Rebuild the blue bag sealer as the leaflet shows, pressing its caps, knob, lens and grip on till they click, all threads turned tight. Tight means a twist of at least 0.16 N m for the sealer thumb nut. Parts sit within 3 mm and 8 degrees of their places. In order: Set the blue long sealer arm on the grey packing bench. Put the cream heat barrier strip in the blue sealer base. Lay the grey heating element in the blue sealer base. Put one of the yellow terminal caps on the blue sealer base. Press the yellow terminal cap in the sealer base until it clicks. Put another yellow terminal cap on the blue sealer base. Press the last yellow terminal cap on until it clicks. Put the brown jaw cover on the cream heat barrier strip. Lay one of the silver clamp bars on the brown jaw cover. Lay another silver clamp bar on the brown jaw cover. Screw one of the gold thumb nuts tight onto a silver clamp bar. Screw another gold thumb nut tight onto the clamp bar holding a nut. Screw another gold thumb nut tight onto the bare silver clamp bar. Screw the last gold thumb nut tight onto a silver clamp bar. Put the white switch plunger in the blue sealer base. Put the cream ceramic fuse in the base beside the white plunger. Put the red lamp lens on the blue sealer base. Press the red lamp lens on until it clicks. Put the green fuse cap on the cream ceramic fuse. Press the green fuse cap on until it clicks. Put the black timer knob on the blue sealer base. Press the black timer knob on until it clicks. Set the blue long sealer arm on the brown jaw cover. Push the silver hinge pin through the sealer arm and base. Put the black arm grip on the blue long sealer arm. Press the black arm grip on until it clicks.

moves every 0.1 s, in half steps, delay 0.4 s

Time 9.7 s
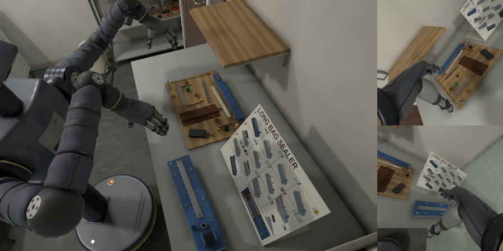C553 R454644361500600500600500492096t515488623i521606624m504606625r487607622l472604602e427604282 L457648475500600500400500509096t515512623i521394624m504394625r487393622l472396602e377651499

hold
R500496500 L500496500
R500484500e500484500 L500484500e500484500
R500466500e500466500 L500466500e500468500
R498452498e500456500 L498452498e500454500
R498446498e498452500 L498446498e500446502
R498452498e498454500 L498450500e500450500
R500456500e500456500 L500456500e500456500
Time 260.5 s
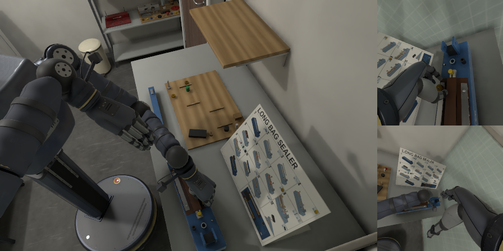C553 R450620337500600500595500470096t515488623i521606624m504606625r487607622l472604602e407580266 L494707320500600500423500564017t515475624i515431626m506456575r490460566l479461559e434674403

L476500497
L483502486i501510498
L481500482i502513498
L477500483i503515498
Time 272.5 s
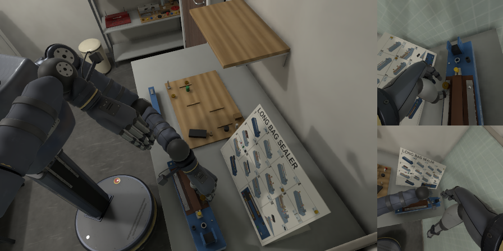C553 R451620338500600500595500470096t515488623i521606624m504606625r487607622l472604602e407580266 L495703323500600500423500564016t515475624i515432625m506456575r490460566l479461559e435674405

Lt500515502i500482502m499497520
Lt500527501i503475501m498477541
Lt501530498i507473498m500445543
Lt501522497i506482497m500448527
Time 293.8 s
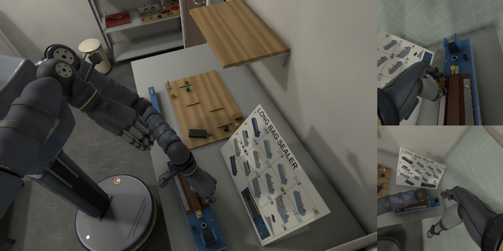C553 R451620337500600500595500470096t515488623i521606624m504606625r487607622l472604602e407580266 L495707323500600500425500566015t516468624i524439626m506438625r490460565l479461559e436674407

L502498500500518500500t500470487i497516494m500514494r500500497l500500498
L502498500500518500500t500467484i497518492m499515492r500500497l500500498
L502498500500518500500r500499497l500499498
L502498502500518500500t498467485m499514493l500499498
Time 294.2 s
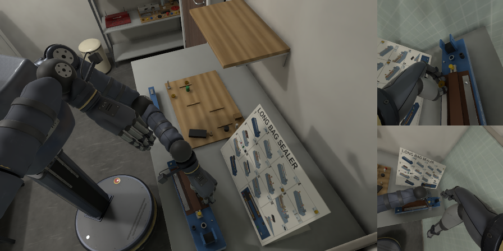C553 R451620337500600500595500470096t515488623i521606624m504606625r487607622l472604602e407580266 L495707323500600500433500574013t518467624i524439625m506439625r490460562l479460556e437673408

L503498503500518500500t498468485i497517493r500499498l500499498
L506498501500518500500
L506498501500518500500
L506498501500518500500t495469485i496515494m501514493r499499499l500499499
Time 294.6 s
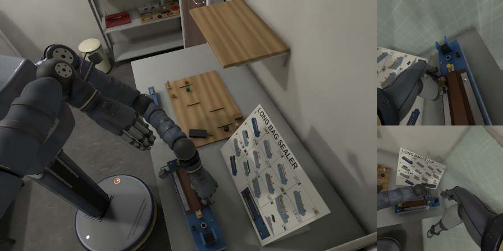C553 R450620337500600500595500470096t515488623i521606624m504606625r487607622l472604602e407580266 L495708323500600500444500583011t519466624i524440625m504440624r490459558l479459553e438671409

L506498501500518500500
L506498501498518500500
L506498501498520498500t493470485r500498500
L506498501500520498500
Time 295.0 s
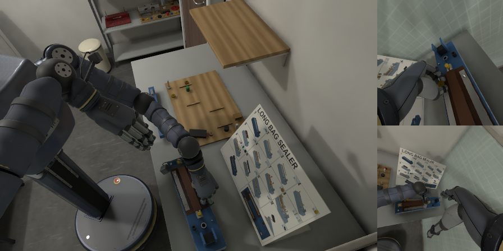C553 R450620337500600500595500470096t515488623i521606624m504606625r487607622l472604602e407580266 L495708323500600500454500589010t521465624i525441625m504440624r490459557l478459551e439670409

L506498499500518500500t491470485i497517493
L504498499500518500500
L502498498500518500500
L502498498500520500500
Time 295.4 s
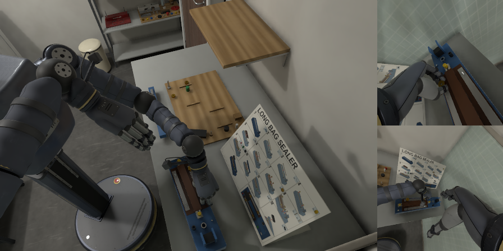C553 R450620337500600500595500470096t515488623i521606624m504606625r487607622l472604602e407580266 L495708323500600500468500595011t521465623i524439625m505440624r490457556l478458551e441668409

L502496498500518500500
L502496498500512498500t493469485
hold
hold
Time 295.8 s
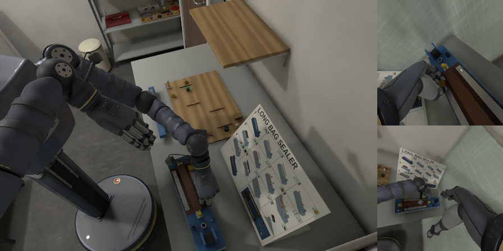C553 R451620337500600500595500470096t515488623i521606624m504606625r487607622l472604602e407580266 L495708323500600500481500598011t518466623i525439625m505441624r490457556l478458551e442666407

hold
hold
Lt495484494i498510497m501506497
Lt501500500i500501500m500501500
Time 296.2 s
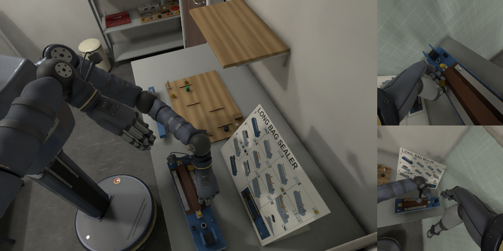C553 R451620337500600500595500470096t515488623i521606624m504606625r487607622l472604602e407580266 L495708324500600500486500599011t518466623i525439625m505441624r490457556l478458551e443665407

Lt500501500i500499500m500498500
Lt499502500i500498500m499497500
L498500498t498502500i500497500m500495500
Lt498506500i499494500m500493501r500501502l500501501
Lt497506500m501494501r500502506l501503503
L500500500t497505500i499497500r500501504l500501504
Lt498502500m501498500r500503504l500501503
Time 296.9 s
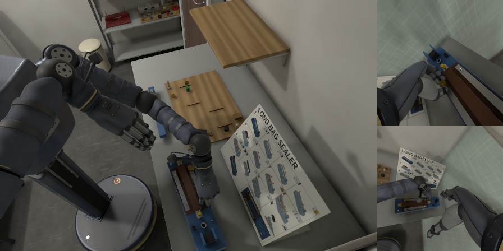C553 R451620337500600500595500470096t515488623i521606624m504606625r487607622l472604602e407580266 L496707323501600500486500599017t519469624i526436626m504439624r490457556l478458551e443665407

Lt499500500m501499500r500502504l501501505
Lr500501505
Lr500500502l501500504
Lr500499501l500500502
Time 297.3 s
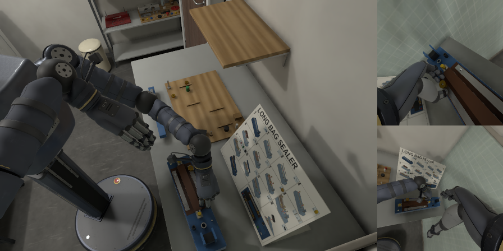C553 R451620337500600500595500470096t515488623i521606624m504606625r487607622l472604602e407580266 L496707323501600500486500599029t516475624i524431626m505432625r490458561l478460554e443665406

Li499500500r500500501
hold
hold
L500492500t500501500m500499500
